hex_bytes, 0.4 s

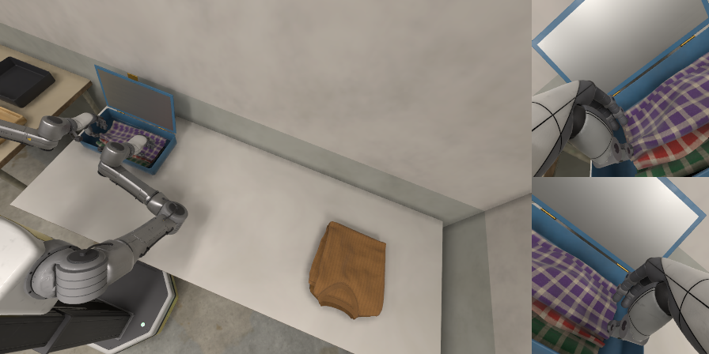R -442 1089 691, 7 98 18, 35 -19 92, 29, tips 15 28 134, 25 73 135, 6 73 135, -11 74 131. L -669 1088 782, 7 98 18, -36 19 -91, 30, tips 15 -28 134, 25 -74 135, 6 -74 136, -11 -75 131. Base. Camera 1982, 12 87 47, 99 -14 0

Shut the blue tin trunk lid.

7F0816677800800800B548008008008008008008008008008008008007E97E167B800800800ADB800800800800800800800800800800800800800800800
